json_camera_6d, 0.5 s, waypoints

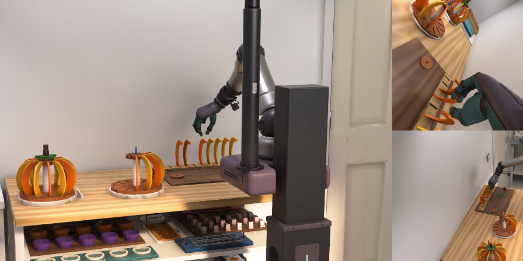R 34 7 2732, -12 85 51, -95 4 -30, 14, tips 14 32 125, 24 61 125, 6 61 125, -10 40 66, -21 39 59. Base. Camera 637, 0 -99 -17
{"arm": {"position": [0.034, 0.007, 2.732], "rotation": [0.274, 0.523, -0.807, -0.954, 0.044, -0.295], "gripper": 0.014, "thumb": [0.014, 0.032, 0.125], "index": [0.024, 0.061, 0.125], "middle": [0.006, 0.061, 0.125], "ring": [-0.010, 0.040, 0.066], "little": [-0.021, 0.039, 0.059]}, "base": [0.000, 0.000, 0.000]}

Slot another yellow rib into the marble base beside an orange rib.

{"arm": {"position": [0.094, 0.006, 2.822], "rotation": [0.278, 0.633, -0.723, -0.946, 0.049, -0.321], "gripper": 0.014, "thumb": [0.015, 0.032, 0.125], "index": [0.024, 0.061, 0.125], "middle": [0.006, 0.062, 0.125], "ring": [-0.010, 0.040, 0.066], "little": [-0.021, 0.039, 0.060]}, "base": [0.000, 0.000, 0.000]}
